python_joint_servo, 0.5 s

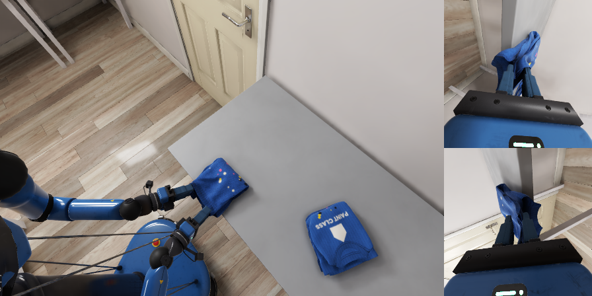R joints -43 -29 121 -49 -37 -31, 411 -48 37, 90 22 -37, -38 0 -93, 22. L joints -40 -31 122 -47 -35 -33, 411 63 38, 91 -21 -37, 37 1 93, 22. Torso joints 616. Base. Camera 407 -294 985, 20 39 -90, 78 -62 -9
right.servo_j([-0.747, -0.505, 2.111, -0.855, -0.649, -0.539])
right.gripper.move(0.022)
left.servo_j([-0.690, -0.533, 2.127, -0.825, -0.603, -0.572])
left.gripper.move(0.022)
torso.move(0.616)
base.move(0.000, 0.000, 0.000)

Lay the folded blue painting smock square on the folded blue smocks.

right.servo_j([-0.752, -0.508, 2.114, -0.859, -0.654, -0.535])
right.gripper.move(0.028)
left.servo_j([-0.694, -0.539, 2.132, -0.830, -0.606, -0.566])
left.gripper.move(0.028)
